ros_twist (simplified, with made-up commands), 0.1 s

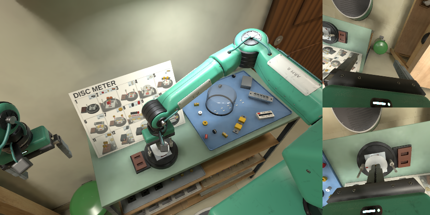R 471 103 68, 0 0 -100, 7 100 0, 3. L 478 442 271, -1 -1 -100, 0 100 -1, 110. Base. Camera 109 242 763, 59 -26 -76, -48 -87 -7

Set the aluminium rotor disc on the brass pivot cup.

right_twist: {linear: {x: -0.008, y: 0.003, z: -0.008}, angular: {x: 0.00, y: 0.00, z: 0.00}}
right_gripper: {position: 0.013}
left_twist: {linear: {x: 0.000, y: 0.000, z: 0.000}, angular: {x: 0.00, y: 0.00, z: 0.00}}
left_gripper: {position: 0.110}
cmd_vel: {linear: {x: 0.000, y: 0.000}, angular: {z: 0.00}}
